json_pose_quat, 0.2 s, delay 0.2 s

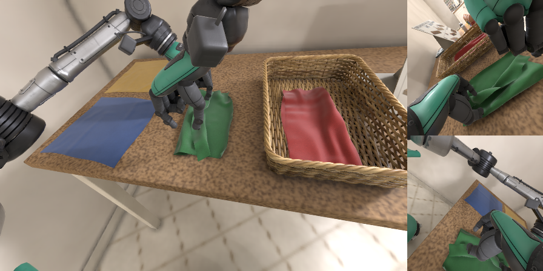R 434 180 882, -1 -1 -100, -14 99 -1, 18, tips 15 24 124, 15 70 125, 6 43 74, -10 40 66, -22 39 60. L 586 219 837, 0 0 -100, -15 99 0, 18, tips 15 -24 124, 15 -70 125, 6 -44 74, -10 -40 66, -21 -39 59. Base. Head 22 28. Camera 242 34 1096, 59 33 -74, 35 -93 -14
{"right": {"position": [0.434, 0.180, 0.882], "rotation": [0.003, 0.072, -0.997, 0.004], "gripper": 0.018, "thumb": [0.015, 0.024, 0.124], "index": [0.015, 0.070, 0.125], "middle": [0.006, 0.043, 0.074], "ring": [-0.010, 0.040, 0.066], "little": [-0.022, 0.039, 0.060]}, "left": {"position": [0.586, 0.219, 0.837], "rotation": [0.000, -0.076, 0.997, 0.001], "gripper": 0.018, "thumb": [0.015, -0.024, 0.124], "index": [0.015, -0.070, 0.125], "middle": [0.006, -0.044, 0.074], "ring": [-0.010, -0.040, 0.066], "little": [-0.021, -0.039, 0.059]}, "base": [0.000, 0.000, 0.000], "head": [0.386, 0.488]}

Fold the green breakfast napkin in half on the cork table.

{"right": {"position": [0.431, 0.180, 0.883], "thumb": [0.014, 0.024, 0.124], "ring": [-0.010, 0.041, 0.066]}, "left": {"position": [0.582, 0.220, 0.841], "rotation": [0.001, -0.076, 0.997, -0.017], "thumb": [0.014, -0.024, 0.124], "ring": [-0.010, -0.041, 0.066]}, "head": [0.385, 0.488]}
